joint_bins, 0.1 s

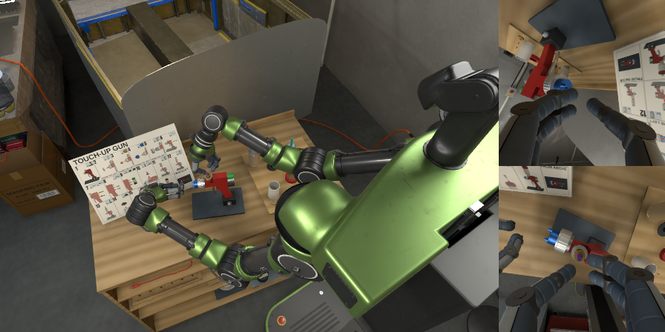R joints -37 51 63 29 -91 127, 598 227 1144, 5 -7 -100, 11 -99 7, 14, tips 0 -16 145, 12 15 147, -12 15 147. L joints 32 21 88 44 -75 -155, 633 344 1075, 27 -80 -54, 86 45 -25, 11, tips 0 15 146, 12 -13 146, -12 -13 147. Torso joints 736. Base. Camera -84 457 2066, 52 -32 -79, -53 -85 -1

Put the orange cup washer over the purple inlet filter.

129 129 130 128 126 129 34 128 125 128 128 131 128 128 132 128 128 128 128 128 128 128 23 128 128 128 128 128 128 128 128 128 128 128 128 128
